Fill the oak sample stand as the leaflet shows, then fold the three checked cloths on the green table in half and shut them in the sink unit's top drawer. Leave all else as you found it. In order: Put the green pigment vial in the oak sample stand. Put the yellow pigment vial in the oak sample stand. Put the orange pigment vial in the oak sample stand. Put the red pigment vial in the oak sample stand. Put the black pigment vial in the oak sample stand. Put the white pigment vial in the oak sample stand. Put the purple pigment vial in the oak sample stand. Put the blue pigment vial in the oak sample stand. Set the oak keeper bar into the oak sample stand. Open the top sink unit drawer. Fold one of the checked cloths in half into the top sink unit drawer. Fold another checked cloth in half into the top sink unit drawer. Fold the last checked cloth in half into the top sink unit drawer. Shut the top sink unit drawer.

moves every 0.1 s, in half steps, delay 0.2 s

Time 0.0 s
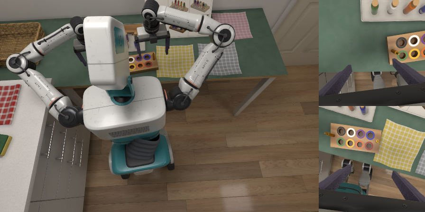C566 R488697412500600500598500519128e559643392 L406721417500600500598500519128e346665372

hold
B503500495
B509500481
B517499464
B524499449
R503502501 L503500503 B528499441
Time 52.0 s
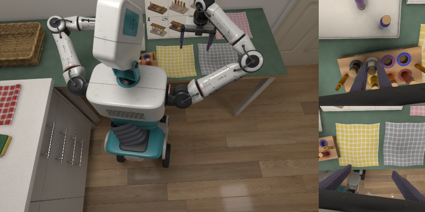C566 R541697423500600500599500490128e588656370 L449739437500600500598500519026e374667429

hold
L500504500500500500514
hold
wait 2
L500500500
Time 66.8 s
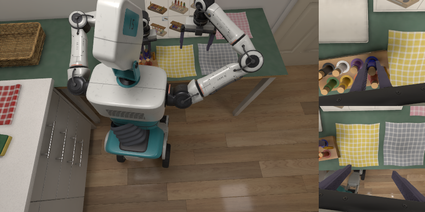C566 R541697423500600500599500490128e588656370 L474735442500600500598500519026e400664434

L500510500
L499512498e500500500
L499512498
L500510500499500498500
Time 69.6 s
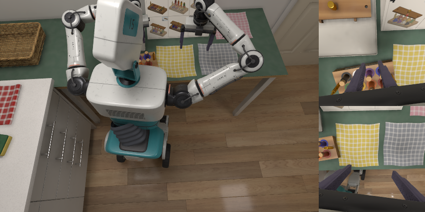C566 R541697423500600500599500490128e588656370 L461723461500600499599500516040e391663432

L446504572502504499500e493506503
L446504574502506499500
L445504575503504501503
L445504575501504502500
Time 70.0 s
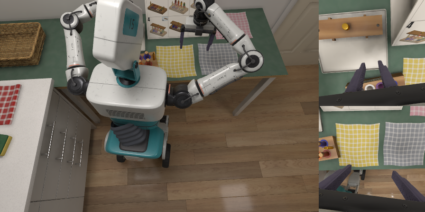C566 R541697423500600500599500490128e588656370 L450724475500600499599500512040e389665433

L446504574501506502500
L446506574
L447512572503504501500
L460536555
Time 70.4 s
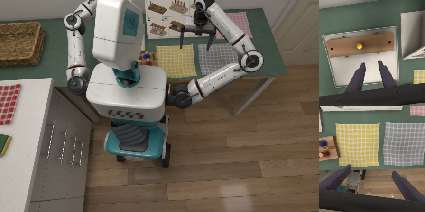C566 R541697423500600500599500490128e588656370 L437725494500600499600500508043e394670435

L476560536503502501500
L491566519
L499556507
L501538502e493510503
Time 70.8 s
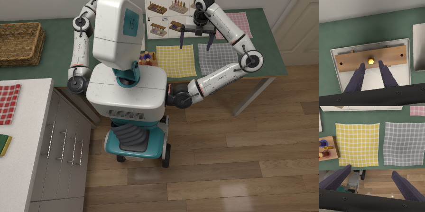C566 R541697423500600500599500490128e588656370 L429735505500600499600500506043e399677437

L501522502
L500510500
hold
hold
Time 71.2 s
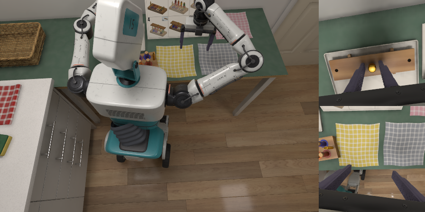C566 R541697423500600500599500490128e588656370 L429742505499600500600501506043e397679437

hold
L500500500500500500470
hold
hold
hold
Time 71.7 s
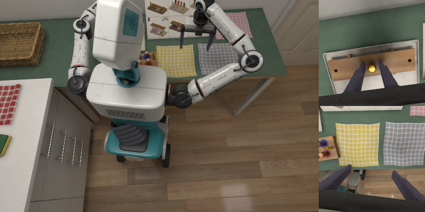C566 R541697423500600500599500490128e588656370 L429742505499600500600501506039e397679437

hold
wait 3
L500484500
L502464499
L504444490
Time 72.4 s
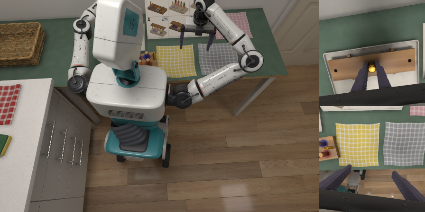C566 R541697423500600500599500490128e588656370 L429742505499600500600501506023e397678437

L508436477499500498500
L512444460
L516458446
L519466436500498500500e450472484
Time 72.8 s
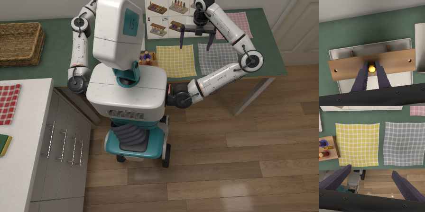C566 R541697423500600500599500490128e588656370 L430730502500600500600500506023e393672435

L520468433498496501500e460470482
L522472432497496499500e467474483
L523474434497496499500
L524478434
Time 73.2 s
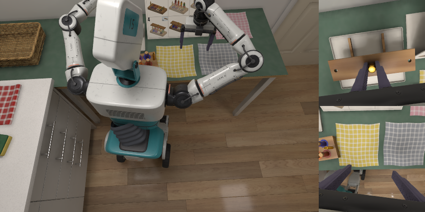C566 R541697423500600500599500490128e588656370 L433724489500600501600500507023e385667433

L526482433500496500500
L527486430
L527488430497496499500
L528492432497496499500e494484492
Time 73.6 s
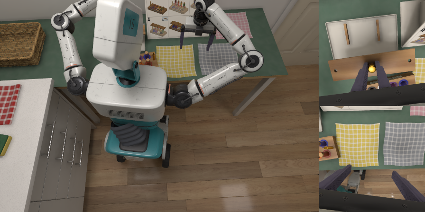C566 R541697423500600500599500490128e588656370 L439719474500600501599500510023e379663429

L531496433498496501500e498482490
L531498433497496499500e501486493
L531498433497496499500
L531498433500496500500
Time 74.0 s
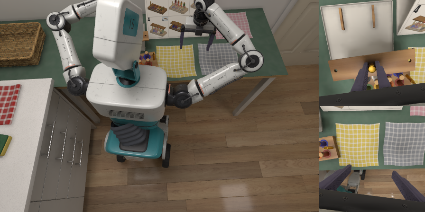C566 R541697423500600500599500490128e588656370 L445717459500600501599500513023e377660427

L531498433500496500500
L531498433497496499500
L529500438497496499500
L522508450
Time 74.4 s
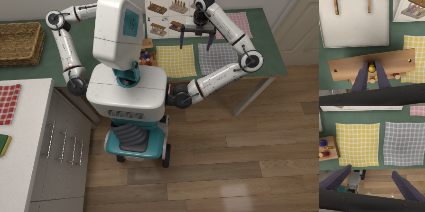C566 R541697423500600500599500490128e588656370 L452717442500600500599500517023e379657426

L516514465500498500500
L508516484
L502514495
L500508500
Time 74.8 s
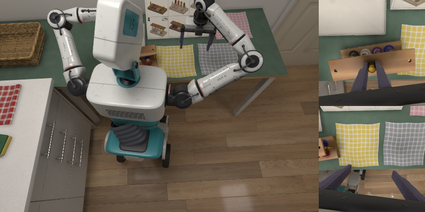C566 R541697423500600500599500490128e588656370 L457719432500600500598500519023e382656427

hold
hold
hold
L498502501
L497504503500498500500e497496497
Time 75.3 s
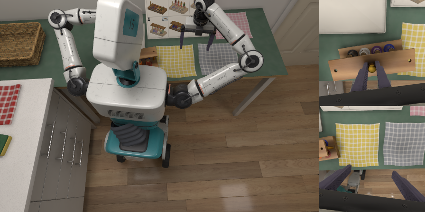C566 R541697423500600500599500490128e588656370 L457721432500600500598500519023e382656427

L499508503
L500508500
L500510500
L500510500
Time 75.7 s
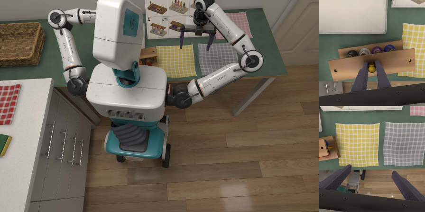C566 R541697423500600500599500490128e588656370 L456722432500600500598500520023e381656427

L500510500
L500510500
L500510500
L500510500
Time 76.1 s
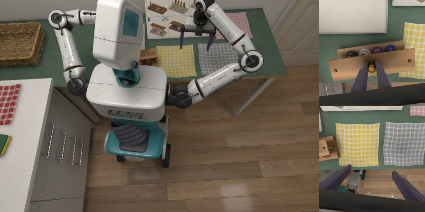C566 R541697423500600500599500490128e588656370 L456725432500600500598500520023e381658427

L500508500
L500508500
hold
L500500500
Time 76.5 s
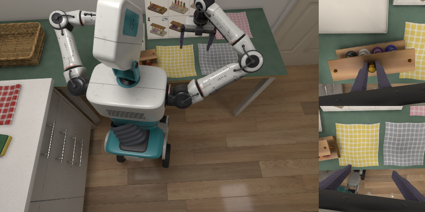C566 R541697423500600500599500490128e588656370 L456727432500600500598500520023e381658428

hold
hold
hold
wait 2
L500500500500500500517
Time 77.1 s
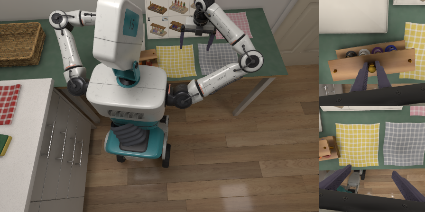C566 R541697423500600500599500490128e588656370 L456727432500600500598500520023e381658428

hold
hold
hold
hold
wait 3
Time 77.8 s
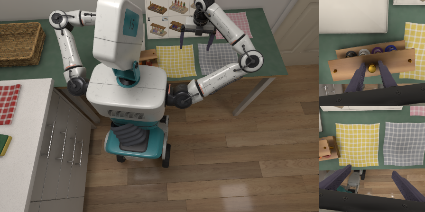C566 R541697423500600500599500490128e588656370 L456727432500600500598500520040e381658428

L499478498
L498456501500502500500
L497444508503512503500
L494444516508520508500
L491460521509526511500
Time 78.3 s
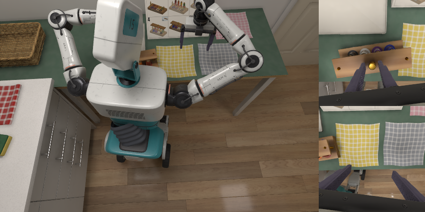C566 R541697423500600500599500490128e588656370 L456719433499600501599501516040e382655426

L492478523510532513500
L492490523512534512500
L490492524511532511500
L490494524511532511500e507492497
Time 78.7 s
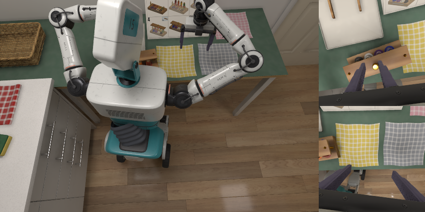C566 R541697423500600500599500490128e588656370 L454712438492599510599509493040e385653426

L491496525512532512500e507490497
L493496525512532512500e506494498
L493494525510532513500
L491494525510532513500
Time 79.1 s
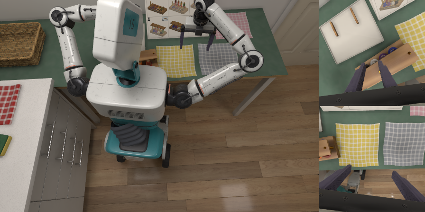C566 R541697423500600500599500490128e588656370 L452711443487597521593519470040e386651425

L493496525511532511500
L492496523511532511500
L493494525512532512500
L493494525512532512500
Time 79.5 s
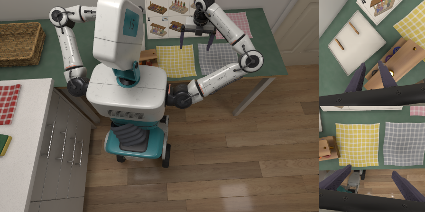C566 R541697423500600500599500490128e588656370 L451710448485594531583529452040e386651425

L495494524511532511500
L495494524511532511500
L495494524512532512500
L495494524510532513500e484498494
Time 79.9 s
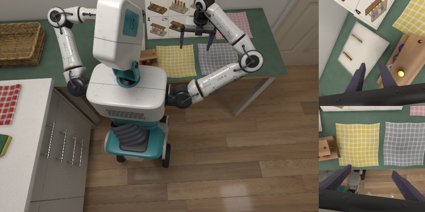C566 R541697423500600500599500490128e588656370 L449709454486589543565541436040e384652425

L495494524509532511500e480498493
L495494524511532511500e478502494
L495494524511532511500
L497494523512532512500
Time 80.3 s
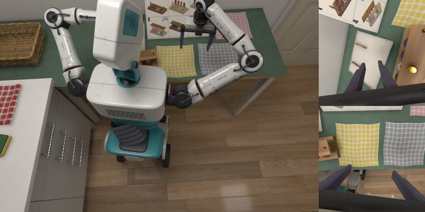C566 R541697423500600500599500490128e588656370 L448707460491584554541553425040e379652424

L497494523512532512503
L497494523509532511500
L496494521509532511500
L496494521511532511500
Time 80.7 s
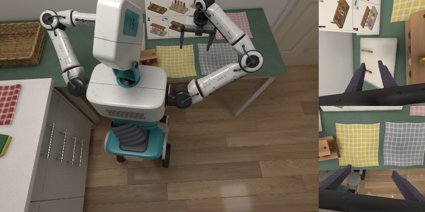C566 R541697423500600500599500490128e588656370 L447706465498578562516562423040e374654423

L497496519511530511503
L497496514508520508500
L499498509504512505500
hold
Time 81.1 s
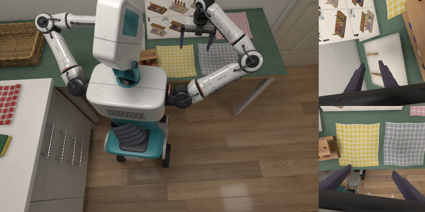C566 R541697423500600500599500490128e588656370 L447705469506574567495568427043e368657421

L501500502500502500500
hold
hold
hold
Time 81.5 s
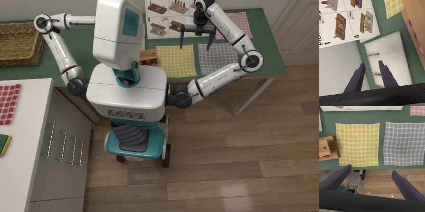C566 R541697423500600500599500490128e588656370 L447705470507573568492568427043e367657421

B500500503
B499500509
B498500515
B498500521
L497500499 B497500527
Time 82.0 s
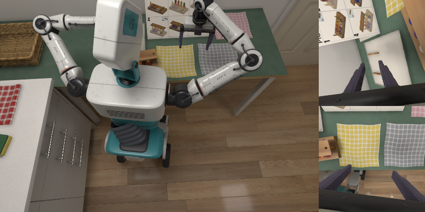C566 R539697424500600500600500492128e587656372 L444705469505573568494568427043e365657418

B497500532
R498500501 B496500538
B495500543
B495500548
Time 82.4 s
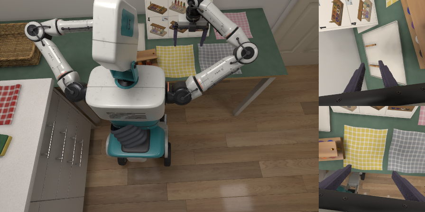C566 R531697430500600500600500502128e583656383 L431705465499573568501568427043e357657407

B495499553
B494499558
B493500562
B493500566
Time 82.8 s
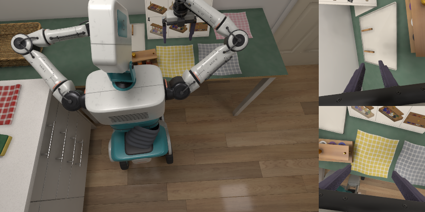C566 R515697438500600500598500518128e575656401 L411705456488573567513568428043e348657386

L497500499 B493500570
R500500500 B493499573
B492499575
B492499577
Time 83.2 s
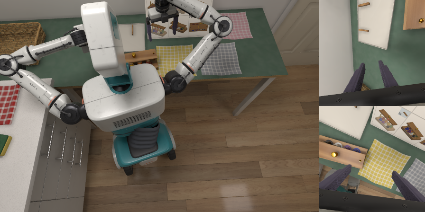C566 R493697444500600500592500539128e559656421 L387705439473573563528568432043e341657357

B492500579
R498500501 B492500581
B491499582
B491499582
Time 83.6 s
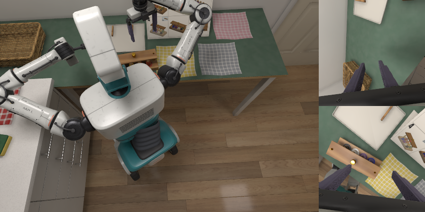C566 R467697445500600500580500561128e537656439 L365705414459573554544568441043e341657324

B491499582
B492500582
B492500582
B492499580
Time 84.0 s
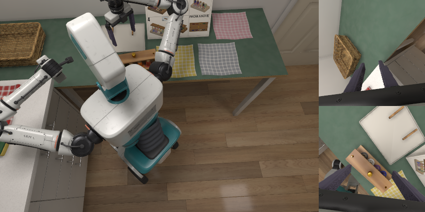C566 R440697439500600500561500579128e509656451 L350705384446573542558568455043e349657290

B492499578
B492499576
B492500574
B493500571
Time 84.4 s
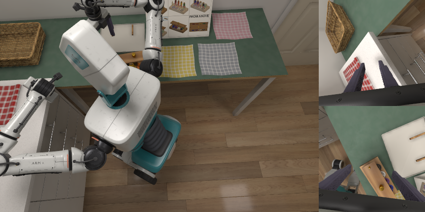C566 R417697428501600500540500592128e481656456 L343705352438573528567568470043e366657261

B493500567
B493499563
B494499560
B494500556
